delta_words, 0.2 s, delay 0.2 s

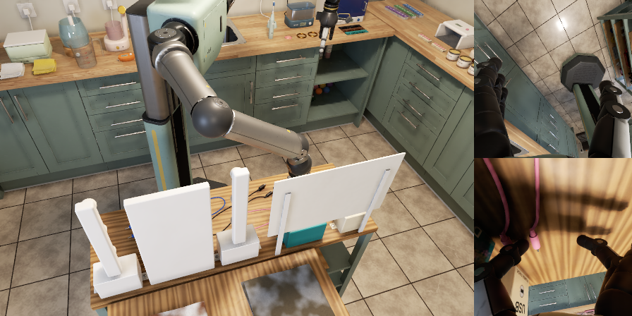R 252 972 790, 23 96 16, -21 -11 97, 64, tips 0 -42 140, 23 103 129, 0 40 142, -23 103 129. L 399 719 1490, 0 100 0, -30 0 -95, 126, tips 0 76 145, 23 -74 147, 0 -74 147, -23 -74 147. Base. Camera 994, 1 70 72, 100 -1 0

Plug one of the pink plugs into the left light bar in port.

R right 1 down 8 away 2 ccw 2 close 20t500511489i500501500m500488489r500501500 L right 0 B500500500
